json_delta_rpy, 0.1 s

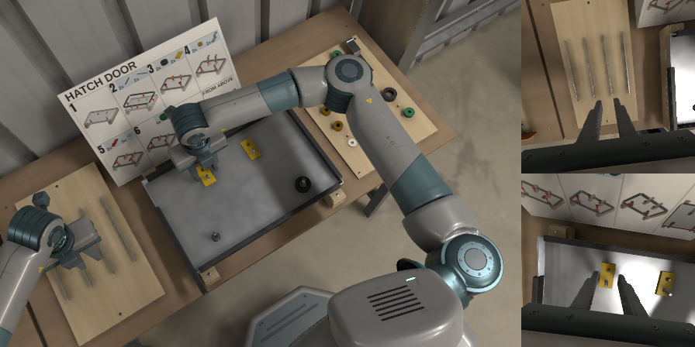R 593 37 68, 0 -1 -100, 0 -100 1, 43. L 519 371 136, 0 0 -100, 0 -100 0, 26. Base. Camera 139 155 1169, 31 -20 -93, -53 -85 0

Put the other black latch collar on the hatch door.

{"right": {"position": {"x": -2.3, "y": -20.7, "z": 13.4}, "rotation": {"roll": -0.1, "pitch": 0.1, "yaw": 0.0}, "grip": 0.36}, "left": {"position": {"x": -0.2, "y": 0.3, "z": 0.0}}}
